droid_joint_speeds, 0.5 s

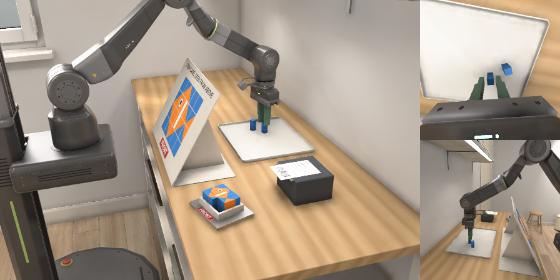R joints -6 61 60 0 58 -7, 699 7 53, 0 0 -100, -22 97 0, 26. Torso joints 478. Base. Camera 163 -1298 650, 23 87 -43, 96 -27 -3

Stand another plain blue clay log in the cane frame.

[0.00, -0.05, 0.00, 0.00, 0.05, 0.00, 0.89, 0.000, 0.000, 0.000, 0.000]
